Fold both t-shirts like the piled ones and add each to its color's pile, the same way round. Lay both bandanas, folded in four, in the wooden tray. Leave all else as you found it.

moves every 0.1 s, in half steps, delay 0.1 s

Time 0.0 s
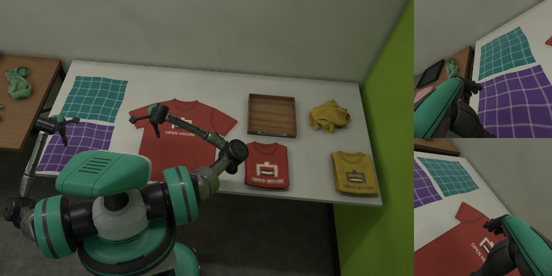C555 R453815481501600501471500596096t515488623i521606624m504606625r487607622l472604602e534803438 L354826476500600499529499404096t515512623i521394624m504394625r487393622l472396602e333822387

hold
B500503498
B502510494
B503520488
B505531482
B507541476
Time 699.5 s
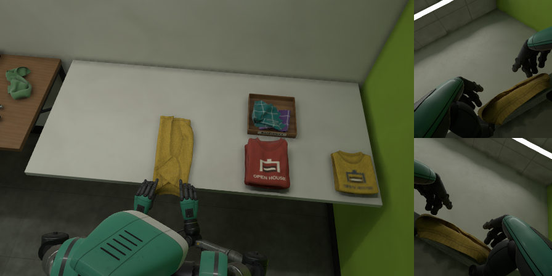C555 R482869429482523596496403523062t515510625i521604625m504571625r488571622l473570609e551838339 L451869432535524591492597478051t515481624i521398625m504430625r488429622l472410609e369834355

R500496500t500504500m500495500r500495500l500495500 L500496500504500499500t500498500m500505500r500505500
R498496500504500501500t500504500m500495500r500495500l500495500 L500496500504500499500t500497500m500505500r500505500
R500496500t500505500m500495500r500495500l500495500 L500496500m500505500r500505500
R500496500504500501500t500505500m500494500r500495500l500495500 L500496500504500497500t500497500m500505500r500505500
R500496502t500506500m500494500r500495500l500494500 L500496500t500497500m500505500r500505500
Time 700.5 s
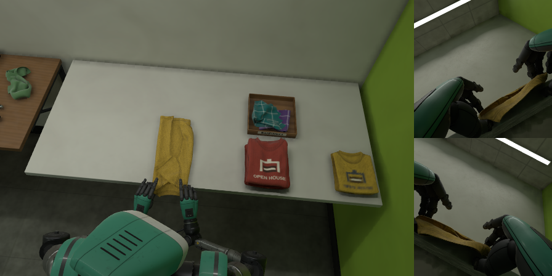C555 R482867430482518597497402518039t515525625i521604625m504554626r488555622l472552610e550838340 L451867432536518592493598483036t515473624i521398625m504446626r488445622l472410609e370834356

R500500500t500506500m500494499r500494500 Lt500497500m500505500r500505500
Rm500494499r500494500 L500500500t500497500m500506499r500506500
Rt500504500 Lt500497500
Rt500505500m500498499 Lt500497500
Rt500506500 Lt500496500m500502499
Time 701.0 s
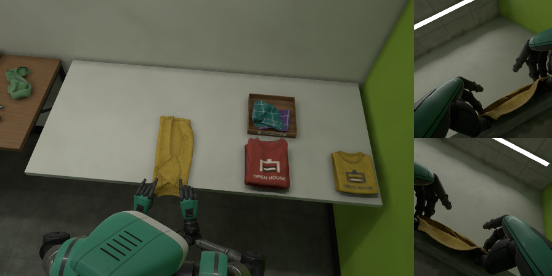C555 R482867430482517597497401517030t515532625i521604625m504550627r488547622l472549610e550838340 L451867432536517592493598484031t515470625i521398625m504450627r488453622l472410609e370835356

Rt500506500 Lt500496500
Rt500506499 Lt500495500
Rt500507499 Lt500495499
Rt500507499 Lt500494499
hold
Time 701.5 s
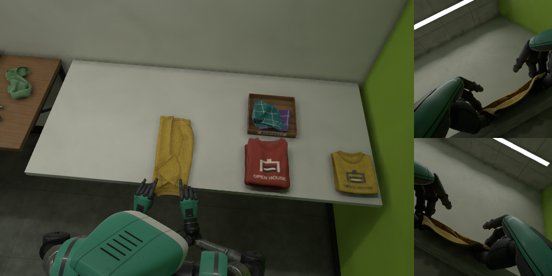C555 R482867430482517597497402517026t515538625i521604625m504553627r488547622l472549610e550838340 L451867432536517592493598484027t515465625i521398625m504448627r488453622l472410609e370835356

Rt500508499
Lt500496500
Lt500496500
Rr499505500l499503500 Lt500495499
Rt501517493i500492502m501490495r500524500l499520500 Lt500494499
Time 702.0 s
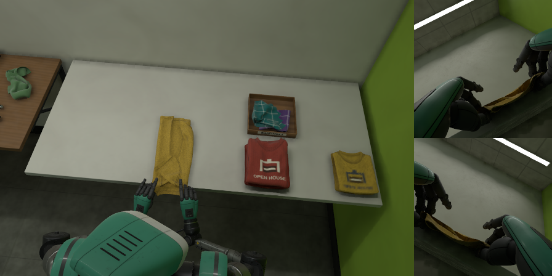C555 R482867429482517597497402517024t515541626i521604625m504554628r488547622l472549610e550838340 L451867432536517592493598484025t515463625i521398625m504447627r488453622l472410609e370835356

Rt504531484i500483504m501486493l500523500 Lt500492499
Rt505539476i499478504m502482491
Rt501523486i500489501m502485492 Lt500493499
Rt499505497i500497500m503490494 Lt500495498i501500500m500506497r499485501
Ri500498500m502495497 Lt502480491i500509502m501511494r500476500
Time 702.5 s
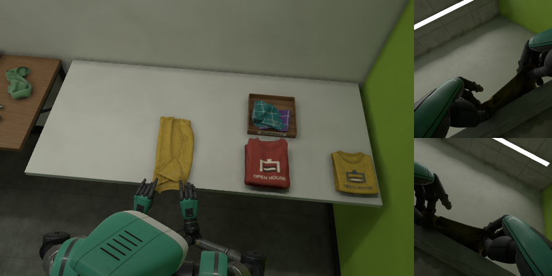C555 R482867430482517597497401517000t519569612i520586629m503545624r488571622l472573610e550838340 L451867432536517592493598484022t515459626i521398625m504446628r488453622l472410609e370835356

Ri500498500m501495497l500499500 Lt504467482i500517503m502515492l500501500
Rt497502499i500497500m500494497 Lt505463477i499519502m502517490l501502501
Rt497503498i500496500 Lt502470481
Rt497504497m500493496 Lt499479486i500503500m498520490l500502501
Rt495502499i500498501m499494497 Lt498487491i500502500m501510495
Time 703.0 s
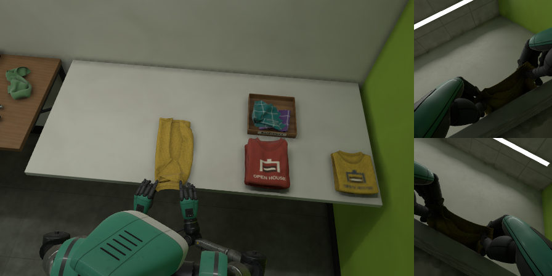C555 R482867430482517597497402517000t524569612i521584628m506545624r488571622l472572610e550838340 L451867432536518592493598484000t522436615i520419629m504455622r488430622l473412609e370835356

Rt494498502i500502500m499495497 Ll500501500
Lm500503499l500499500
Rt496500500i500498500
Rt496502498i500497500
Rt497504498m500495497
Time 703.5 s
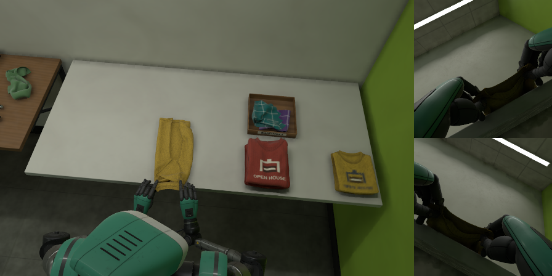C555 R482867430482517597497401517000t522567614i520586629m505544624r488571622l472572610e550838340 L451867432536518592493598484000t521435615i520418629m505460621r488429622l472413610e370835356

Rt497504497i500497500 Li502492499
Rt497505496i500496500 Li502507500
Rt498507495m501494496 Li502518500
Ri500495500 Li502518500
Rt499509494 Li501518500
Rt499509493i501494500 Li500518499
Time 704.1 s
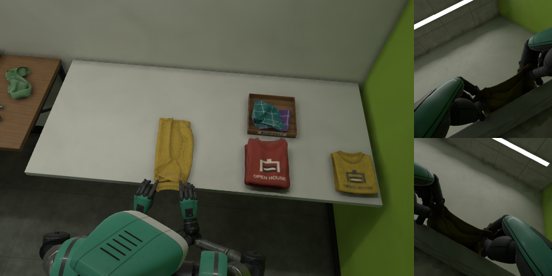C555 R482867430482517597497401517000t520566614i519586629m504544624r488571622l472572610e550838340 L451867432536518592493598484000t522435614i522420629m505461621r488429622l472413610e370835356

Rt499510493m501493496
Rt499511492i501493500 Li500518498
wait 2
Rt497509494i499495500 Li500517498
Rt496504497i499499500m499495496
Rt495500500i499502499m499496497
Ri500508499 Li499517498
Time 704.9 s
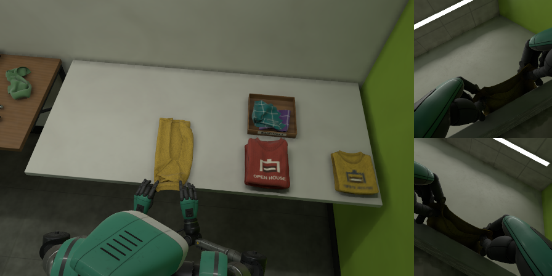C555 R482867430482517597497402517000t523566614i521585629m506545624r488571622l472572610e550838340 L451867432536518592493598484000t522434614i522422629m505461621r488429622l472413610e370835356

Ri501493500
Ri502482500
hold
Ri500482499
Rt496500500i499483498
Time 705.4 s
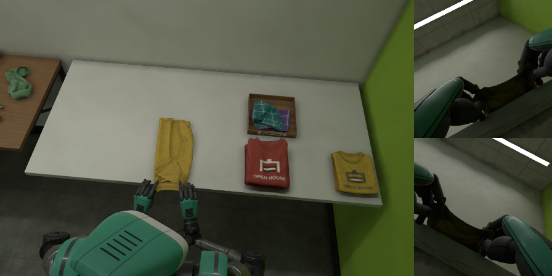C555 R482867430482517597497401517000t521565615i523580629m505544623r488571622l472572610e550838340 L451867432536518592493598484000t522434614i522422629m505461621r488429622l472413610e370835356

Ri499483498
Ri499483498
Ri499483497
hold
Ri499483497
Ri499483497
hold
Rt493468510i498479496m499514502r500490500l500490500 Lt492530511i499525495m499481505r500513500l500525500
Rt492456509i498482495m499521502r500493500l500494500 Lt491546511i499522494m500475504r500508500l501522500
Rt492449506i498491495m499527501r500501499l500502499 Lt491553508i499514494m501466503r500499499l501510498
